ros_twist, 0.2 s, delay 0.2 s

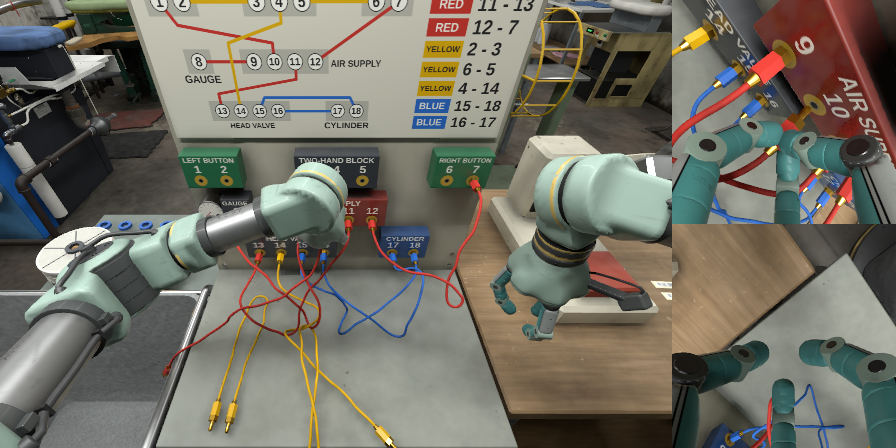R 405 -292 1100, 5 -13 -99, -34 93 -14, 27, tips 0 -21 146, 19 10 146, -19 10 146. L 607 25 1091, 62 -2 -79, 79 -4 62, 2, tips 0 4 142, 11 -3 145, -11 -3 145. Base. Head 0 40. Camera 112 -1 1533, 76 0 -65, 0 -100 0

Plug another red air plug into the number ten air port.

right_twist: {linear: {x: -0.002, y: 0.000, z: 0.001}, angular: {x: 0.00, y: 0.00, z: 0.00}}
right_gripper: {position: 0.027}
right_thumb: {thumb_x: 0.000, thumb_y: 0.000, thumb_z: 0.000}
right_index: {index_x: 0.000, index_y: 0.000, index_z: 0.000}
right_middle: {middle_x: 0.000, middle_y: 0.000, middle_z: 0.000}
left_twist: {linear: {x: 0.024, y: 0.003, z: 0.005}, angular: {x: 0.00, y: 0.00, z: 0.00}}
left_gripper: {position: 0.000}
left_thumb: {thumb_x: 0.000, thumb_y: 0.000, thumb_z: 0.000}
left_index: {index_x: 0.000, index_y: 0.000, index_z: 0.000}
left_middle: {middle_x: 0.000, middle_y: 0.000, middle_z: 0.000}
cmd_vel: {linear: {x: 0.000, y: 0.000}, angular: {z: 0.00}}
head: {pan: 0.00, tilt: 0.00}
